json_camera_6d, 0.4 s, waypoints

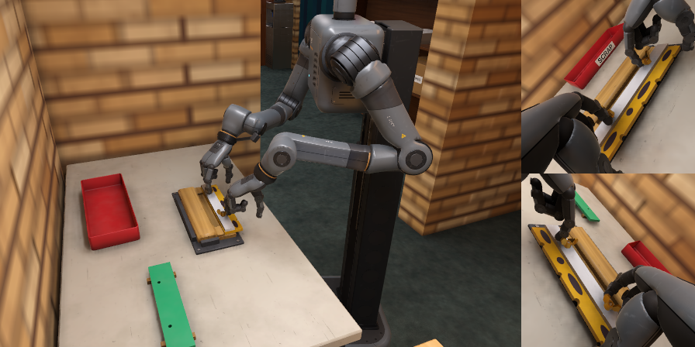R -137 34 1314, 0 89 46, -70 33 -64, 47, tips 17 3 122, 27 89 124, 6 44 75, -13 40 67. L -48 111 1162, 0 89 46, 100 2 -4, 47, tips 17 -3 123, 27 -89 125, 6 -44 75, -13 -40 67. Base. Camera 696, 0 -89 -46
{"right": {"position": [-0.137, 0.034, 1.314], "rotation": [0.715, 0.326, -0.619, -0.699, 0.328, -0.635], "gripper": 0.047, "thumb": [0.017, 0.003, 0.122], "index": [0.027, 0.089, 0.124], "middle": [0.006, 0.044, 0.075], "ring": [-0.013, 0.040, 0.067]}, "left": {"position": [-0.048, 0.111, 1.162], "rotation": [0.040, -0.459, 0.888, 0.999, 0.017, -0.036], "gripper": 0.047, "thumb": [0.017, -0.003, 0.123], "index": [0.027, -0.089, 0.125], "middle": [0.006, -0.044, 0.075], "ring": [-0.013, -0.040, 0.067]}, "base": [0.000, 0.000, 0.000]}

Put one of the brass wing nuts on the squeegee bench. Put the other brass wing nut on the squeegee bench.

{"right": {"position": [-0.127, 0.034, 1.316], "rotation": [0.715, 0.325, -0.619, -0.699, 0.329, -0.635], "gripper": 0.046, "thumb": [0.017, 0.003, 0.122], "index": [0.027, 0.088, 0.124], "middle": [0.006, 0.044, 0.075], "ring": [-0.013, 0.040, 0.066]}, "left": {"position": [-0.049, 0.106, 1.171], "rotation": [0.041, -0.459, 0.887, 0.999, 0.017, -0.037], "gripper": 0.047, "thumb": [0.017, -0.003, 0.123], "index": [0.027, -0.089, 0.124], "middle": [0.006, -0.044, 0.075], "ring": [-0.013, -0.040, 0.067]}, "base": [0.000, 0.000, 0.000]}
